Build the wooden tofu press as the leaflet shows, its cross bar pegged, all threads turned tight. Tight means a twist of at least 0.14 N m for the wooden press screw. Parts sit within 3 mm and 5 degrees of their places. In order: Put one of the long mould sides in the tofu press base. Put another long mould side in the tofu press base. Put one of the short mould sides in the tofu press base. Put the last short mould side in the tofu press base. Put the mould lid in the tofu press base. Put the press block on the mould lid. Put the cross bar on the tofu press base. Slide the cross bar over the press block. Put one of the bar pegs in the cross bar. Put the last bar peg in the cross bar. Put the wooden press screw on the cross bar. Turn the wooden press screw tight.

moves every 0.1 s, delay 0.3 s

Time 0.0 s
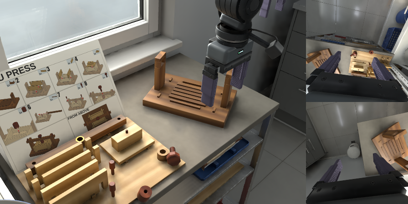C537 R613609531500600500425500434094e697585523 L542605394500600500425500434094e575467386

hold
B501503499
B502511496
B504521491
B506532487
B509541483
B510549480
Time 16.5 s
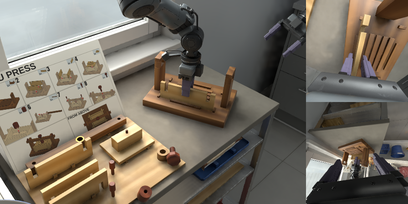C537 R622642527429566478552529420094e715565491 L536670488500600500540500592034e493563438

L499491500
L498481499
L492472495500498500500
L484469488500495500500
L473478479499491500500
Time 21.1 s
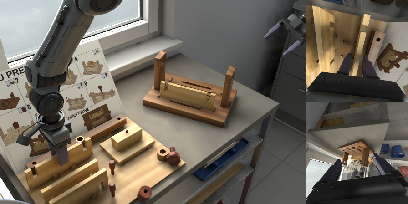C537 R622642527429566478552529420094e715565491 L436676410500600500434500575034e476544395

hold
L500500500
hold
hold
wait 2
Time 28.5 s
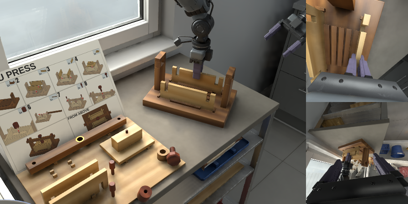C537 R622642527429566478552529420094e715565491 L548670516500600500541499591011e511558468

hold
hold
hold
hold
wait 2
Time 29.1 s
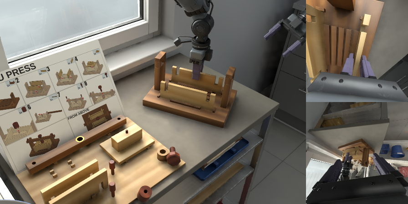C537 R622642527429566478552529420094e715565491 L548670516500600500541499591031e511558468

L500491500
L499480498
L493472493500498501500
L486469485499495502500
L478477474499493503500e470488483
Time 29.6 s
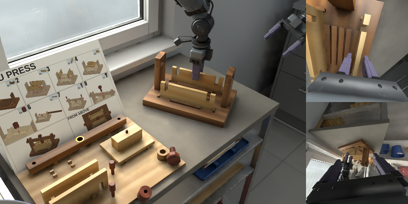C537 R623642527429566478552529420094e715565491 L549667516501600501541499591034e508556467

L471488464499490504500e469491476
L468496459499489504500
L467499458499489504500
L467500458499489504500
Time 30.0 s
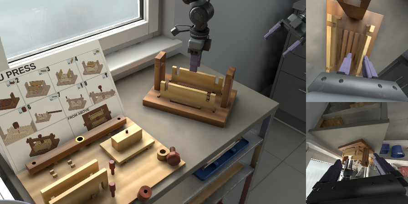C537 R622642527428566478552530420094e715565491 L543657509498600500535501594034e499552463

L467500458499489504500
L466500459499489504500
L466500459499489505500
L467499459499489505500
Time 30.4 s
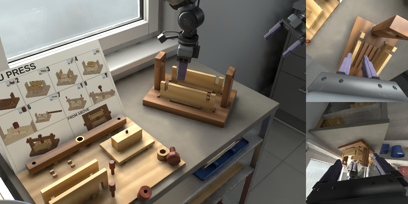C537 R622642527428566478552529420094e715565491 L526655488491600498516504599034e484549444

L467499459499489504500e484487468
L467499458499489504500
L467499459499489504500
L467500458499489504500
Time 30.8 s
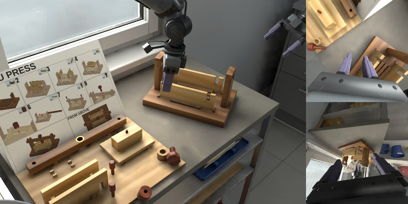C537 R622642527429566478552529420094e715565491 L513655472485599495501505600034e478546432

L467499459499489505500
L467499459499489505500
L467499459499489504500
L467499458499489504500
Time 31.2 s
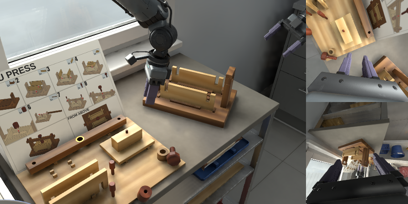C537 R622642527429566478552529420094e715565491 L497655451479597490481506598034e471538412

L467499458500489505500
L467499459500489505500
L467499458499489504500
L467499459499489504500
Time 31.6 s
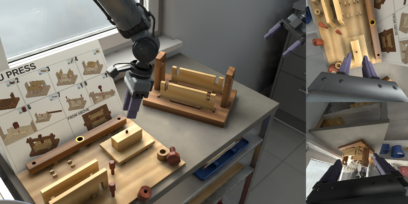C537 R622642527428566478552529420094e715565491 L484654435476596485466506594034e470533401

L467498458499489504500
L468498458499489504500
L469501460500489505500
L473510466500491504500
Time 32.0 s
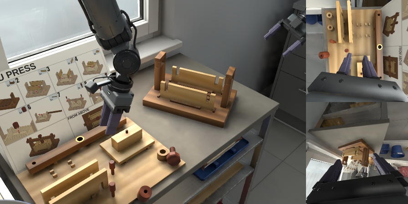C537 R622642527428566478552529420094e715565491 L469654416472594480450504586034e470526390

L480518474500493503500e500507505
L489521486e499513512
L496519496500499501500
L500511500
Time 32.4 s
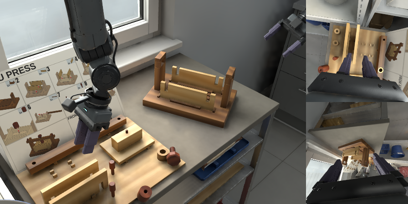C537 R622642527429566478552529420094e715565491 L455656398470592474436501577034e471522384

hold
L499500500
hold
hold
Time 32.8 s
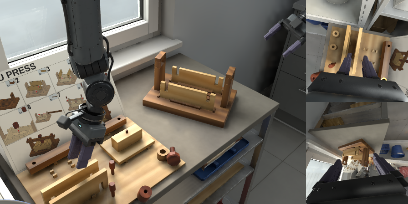C537 R622642527429566478552529420094e715565491 L453663395469591473434500575034e471527388

L501500500
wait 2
L500506500
L501513500499500499500
L502518500
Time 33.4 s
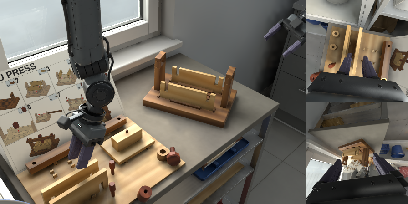C537 R622642527429566478552529420094e715565491 L453663395469591473434500575034e471527388

L501520500
L500518500
L501514500
L500508500
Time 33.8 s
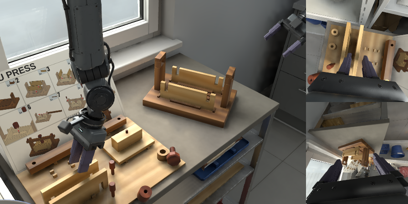C537 R622642527429566478552529420094e715565491 L453669395470591472434501575034e472533392

hold
hold
hold
L500500500500500500466
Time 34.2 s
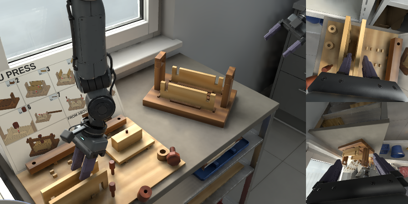C537 R622642527429566478552529420094e715565491 L453675395470591472434501575034e473537394

hold
hold
hold
hold
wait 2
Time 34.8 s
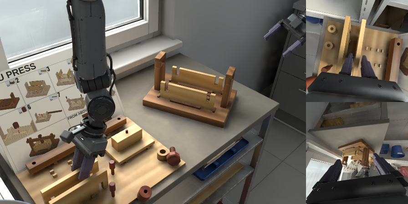C537 R622642527429566478552529420094e715565491 L453675395470591472434501575013e473537394

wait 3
L500490500
L501478501
L502466502500499500500
L507458507
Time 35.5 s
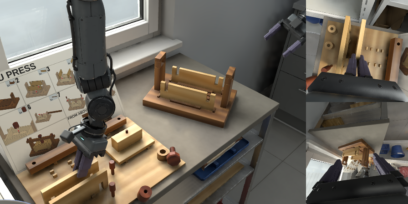C537 R622642527429566478552529420094e715565491 L453674395470591472434501575011e473537394

L515457514500498500500
L522462521500497500500
L529473528500497500500
L534483533500496500500
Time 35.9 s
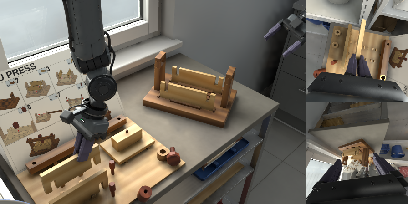C537 R622642527428566478552529420094e715565491 L455658397470591472433501574011e471526387

L537490536500496500500
L538495536499496500500e496521532
L538497536499496500500e497523538
L537497536500496500500e500524538
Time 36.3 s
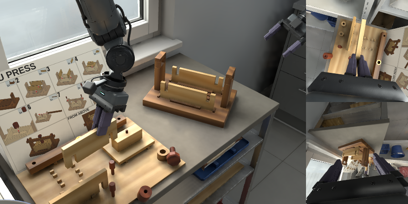C537 R622642527429566478552529420094e715565491 L469647410471591471429500570011e470522386

L537497535500495500500e502523541
L538497535500495500500e504521547
L538496536500496500500e506515555
L538496536499496500500e508508561
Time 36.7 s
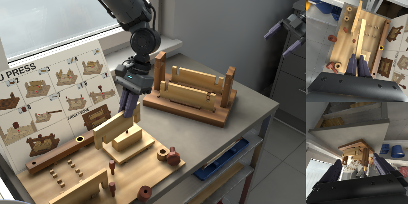C537 R622642527429566478552529420094e715565491 L488645428474591469424500565011e470534406

L537496535499496500500e512502564
L537497535500496500500e516497564
L537497535500495500500e521494563
L538496535500495500500e526491561
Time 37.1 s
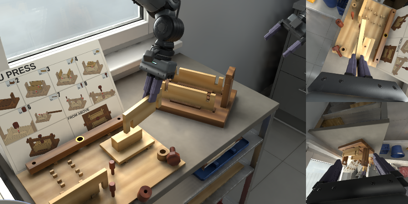C537 R622642527429566478552529420094e715565491 L505643444476591467420500560011e474538432

L538496536500496500500e530488558
L538496535500496499500e534484555
L537496535499496499500e535488546
L536496535500496500500e535496536
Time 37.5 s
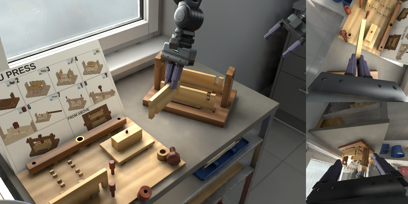C537 R622642527429566478552529420094e715565491 L519642458477591466417500555011e481536453

L538497535500496500500e537495533
L538496535500496500500e537495529
L537496536500496500500e537498524
L537497535500496500500e541496524
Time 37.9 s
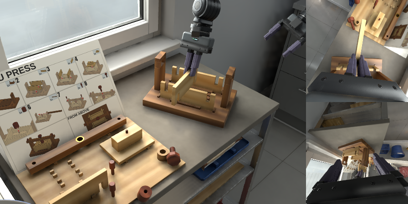C537 R622642527429566478552529420094e715565491 L538640475480591464413500549011e501530478

L537498535501496500500e541496521
L535501533501496500500e539501515
L526511525500497500500
L517521516
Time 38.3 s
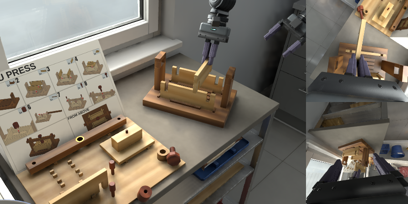C537 R622642527429566478552529420094e715565491 L555639491482591463410500543011e519529488

L508523507
L502519502
L499510500501499500500
L500503500
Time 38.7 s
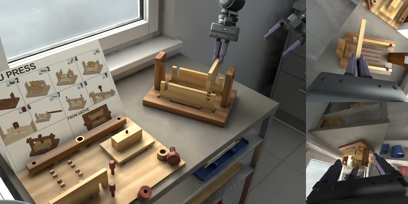C537 R622642527429566478552529420094e715565491 L563645499483591462409500541011e530533491

hold
hold
hold
hold
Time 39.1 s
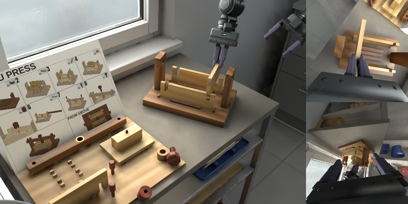C537 R622642527429566478552529420094e715565491 L563649499484591463408500540011e533537490

hold
L500504500499500500500
L500509500
L500514500
L500518500
L500519500
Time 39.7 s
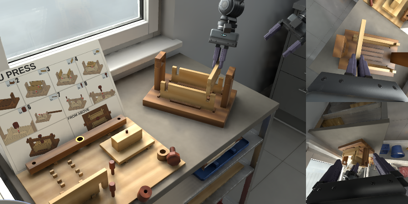C537 R622642527429566478552529420094e715565491 L563650499484591462408500540011e534537490

L500516500500501500500
L500512500
L500509501500500500500
hold
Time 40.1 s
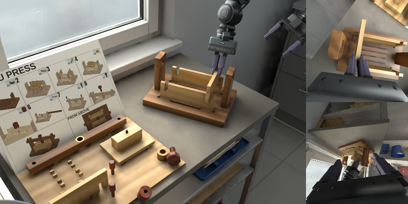C537 R622642527429566478552529420094e715565491 L563659499483591462409500540011e539544488

L500501500
hold
hold
L501504500
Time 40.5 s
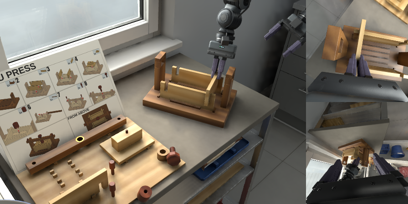C537 R622642527429566478552529420094e715565491 L563661499483591462409500541011e541545487

L501508500e504510495
L501511499e506513493
L500512499e509512493
L500511500e510511494
L500509500
